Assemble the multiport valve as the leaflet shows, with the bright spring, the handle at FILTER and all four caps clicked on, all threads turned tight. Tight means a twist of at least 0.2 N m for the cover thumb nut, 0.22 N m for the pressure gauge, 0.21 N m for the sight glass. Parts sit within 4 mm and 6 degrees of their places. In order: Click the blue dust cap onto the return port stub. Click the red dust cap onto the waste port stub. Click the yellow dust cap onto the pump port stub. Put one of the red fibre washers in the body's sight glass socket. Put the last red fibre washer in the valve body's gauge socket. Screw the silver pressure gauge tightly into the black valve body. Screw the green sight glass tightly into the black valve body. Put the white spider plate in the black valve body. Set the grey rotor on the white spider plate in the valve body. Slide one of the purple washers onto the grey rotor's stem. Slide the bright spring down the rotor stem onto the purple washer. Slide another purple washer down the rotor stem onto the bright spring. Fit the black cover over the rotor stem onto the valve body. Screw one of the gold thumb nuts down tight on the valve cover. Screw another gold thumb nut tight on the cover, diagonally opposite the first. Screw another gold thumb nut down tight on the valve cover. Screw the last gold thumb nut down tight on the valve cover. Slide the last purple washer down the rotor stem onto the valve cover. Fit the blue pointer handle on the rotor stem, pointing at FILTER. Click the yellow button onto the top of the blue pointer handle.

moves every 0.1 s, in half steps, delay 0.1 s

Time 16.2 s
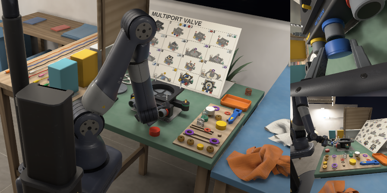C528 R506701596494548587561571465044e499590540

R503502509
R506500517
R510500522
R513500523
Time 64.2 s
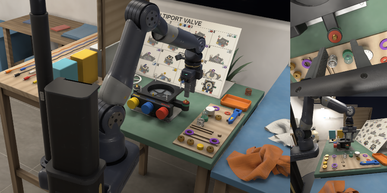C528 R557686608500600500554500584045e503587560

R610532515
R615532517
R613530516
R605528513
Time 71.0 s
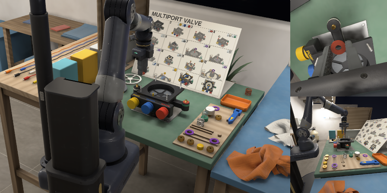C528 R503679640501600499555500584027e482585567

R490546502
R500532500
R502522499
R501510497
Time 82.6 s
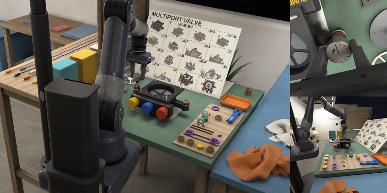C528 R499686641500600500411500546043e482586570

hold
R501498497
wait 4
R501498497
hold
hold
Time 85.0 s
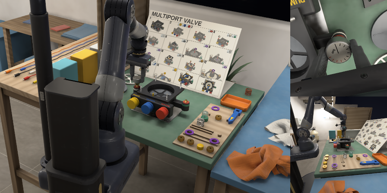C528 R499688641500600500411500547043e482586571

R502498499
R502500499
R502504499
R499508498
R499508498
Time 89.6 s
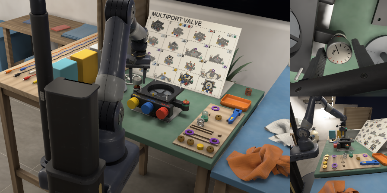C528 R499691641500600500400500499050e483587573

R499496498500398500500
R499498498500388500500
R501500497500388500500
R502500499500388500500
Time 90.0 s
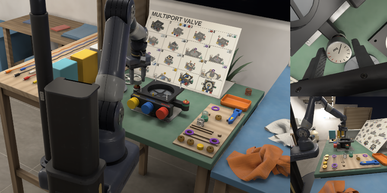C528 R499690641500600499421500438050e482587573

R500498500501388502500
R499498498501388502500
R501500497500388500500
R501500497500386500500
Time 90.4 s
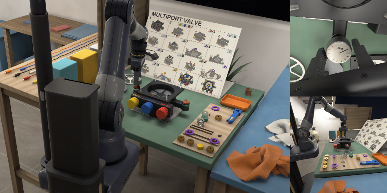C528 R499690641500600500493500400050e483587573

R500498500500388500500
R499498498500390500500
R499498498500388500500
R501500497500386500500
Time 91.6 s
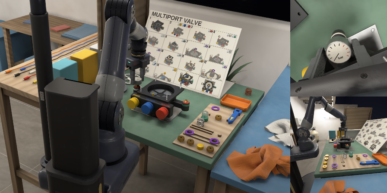C528 R499690641500600499562501579050e482587573

R501500497500388500500
R499498498500390500500
R499498498500388500500
R502500499501388502500
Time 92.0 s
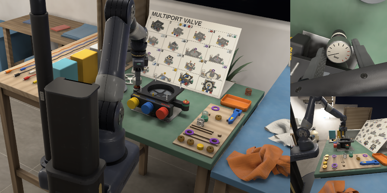C528 R499690641500600499482501598050e482587573

R501500497501394502500
R499498498500408500500
R499498498502436499492
R502498499502472499500
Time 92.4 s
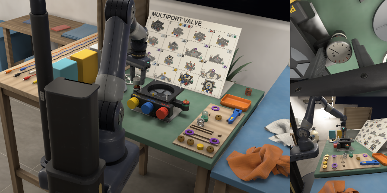C528 R499690641500600499418501557050e482587573

hold
R502500499500500500492
hold
hold
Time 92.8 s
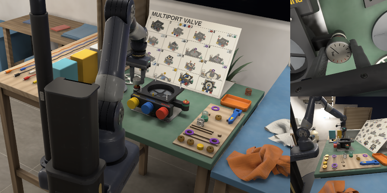C528 R499690641500600500411500546043e482587573

R501500497500526500500
R501500497500570500500
R502500499500600500500
R502500499500610500500
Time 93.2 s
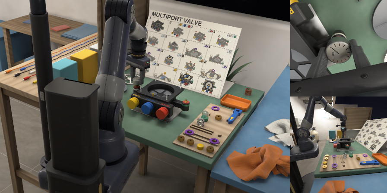C528 R499690641500600500432500574042e482587573

R501500497500612500500
R501500497500614500500
R501500497500612500500
R501500497500610500500
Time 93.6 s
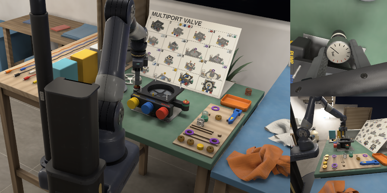C528 R499690641500600500510500600042e482587573

R501500497500614500500
R501500497500614500500
R501500497500612500500
R501500497500612500500
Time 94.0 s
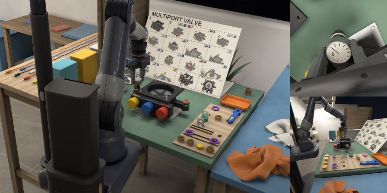C528 R499690641500600500581500558042e482587573

R501500497500612500500
R501500497500612500500
R501500497500612500500
R501500497500614500500
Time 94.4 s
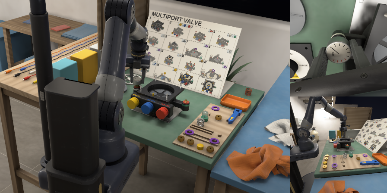C528 R499690641500600500598500478042e483587573

R501500497500612500500
R501500497500614500500
R501500497500612500500
R501500497500610500500
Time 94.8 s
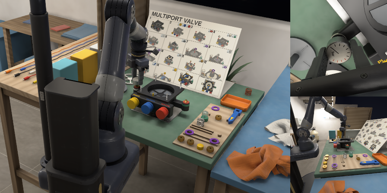C528 R499690641500600500548500412042e483587573

R501500497500612500500
R501500497500612500500
R501500497500612500500
R501500497500612500500
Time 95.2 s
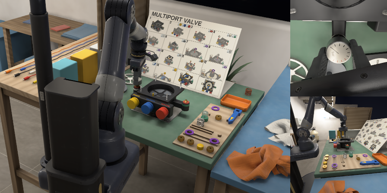C528 R499690641500600500467500406042e482587573

R501500497500614500500
R501500497500612500500
R501500497500604500500
R501500497500592500500
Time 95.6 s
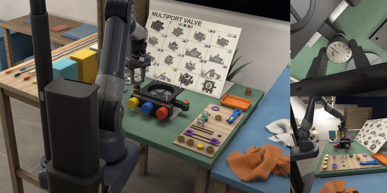C528 R499691641500600500408500462042e482587573

R501500497500564500500
R501500497500530500500
hold
hold
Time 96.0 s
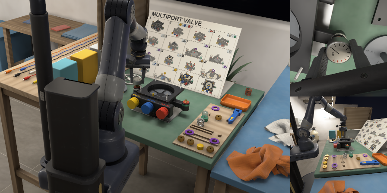C528 R499691641500600500400500500042e482587573

R502500499500500500510
R502500499500500500507
hold
R499498498
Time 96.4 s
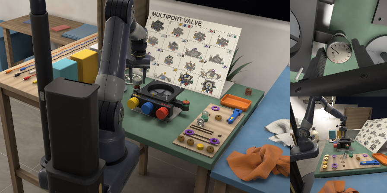C528 R499691641500600500400500500049e482587573

R499498498500492500500
R499498498500452500500
R502498499500410500500
R502498499500392500500
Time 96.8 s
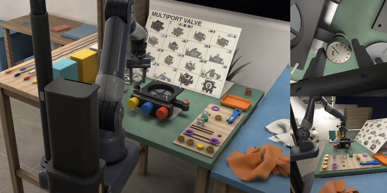C528 R499691641500600500403500475049e482587573

R499500498500388500500
R499500498500388500500
R501498497500388500500
R502498499498388501500
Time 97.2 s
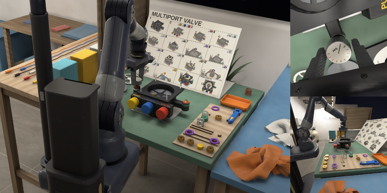C528 R499691641500600500453500412049e482587573

R499500498498388501500
R499500498500388500500
R501498497501388502500
R502498499501388502500
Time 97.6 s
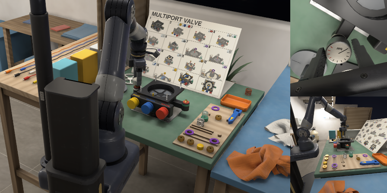C528 R499691641500600500535500407049e482587573

R502500499500388500500
R499500498500388500500
R499498498500388500500
R499498498500386500500
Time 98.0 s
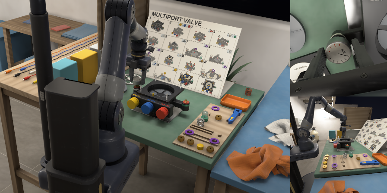C528 R499691641500600500594500465049e483587573

R501498497500390500500
R501500497500388500500
R502500499500386500500
R500500500500388500500
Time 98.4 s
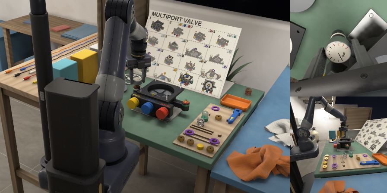C528 R499691641500600500589500546049e482587573

R499498498500388500500
R499498498500388500500
R501498497500388500500
R502500499500386500500
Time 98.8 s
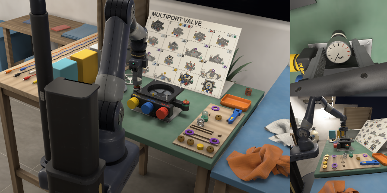C528 R499691641500600500524500597049e482587573

R501500497500388500500
R499498498500388500500
R499498498500390500500
R502498499500402500500
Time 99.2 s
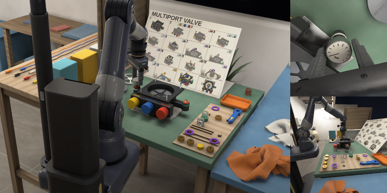C528 R499690641500600500443501582049e482587573

R502500499501420502492
R501500497501454502500
R499500498500484500492
hold
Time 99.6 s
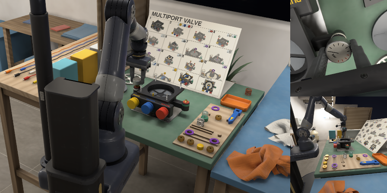C528 R499691642500600500412500547043e483587573

R501498497500508500500
R501500497500548500492
R501500497500590500500
R501500497500608500500
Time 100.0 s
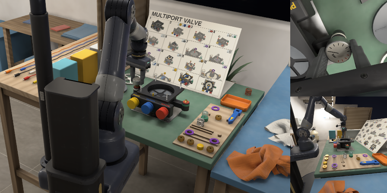C528 R499691642500600500426500567043e483587573

R501500497500610500500
R501500497500612500500
R499500498500612500500
R499500498500612500500
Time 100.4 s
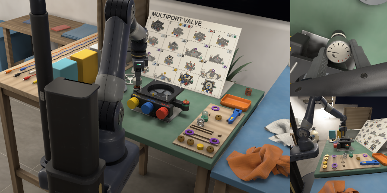C528 R499691641500600500500500600043e483587573

R499500498500612500500
R499500498500612500500
R499500498500612500500
R500500500500612500500
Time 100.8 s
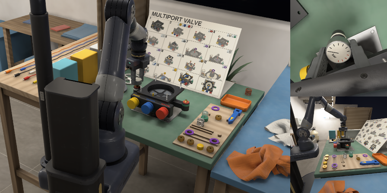C528 R499691641500600500574500567043e482587573

R502500499500612500500
R502500499500614500500
R502500499500614500500
R502500499500612500500
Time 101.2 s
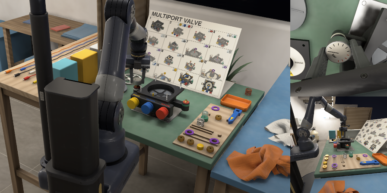C528 R499691641500600500599500489043e482587573

R502500499500612500500
R502500499500612500500
R502500499500612500500
R502500499500612500500
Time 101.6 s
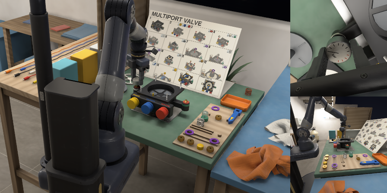C528 R499691641500600500558500418043e482587573

R502500499500614500500
R502500499500612500500
R502500499500612500500
R501500497500610500500
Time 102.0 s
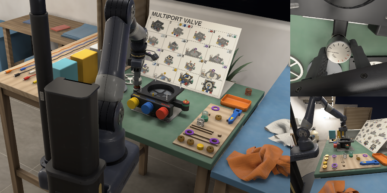C528 R499691641500600500477500403043e483587573

R501500497500614500500
R501500497500612500500
R501500497500608500500
R501500497500598500500
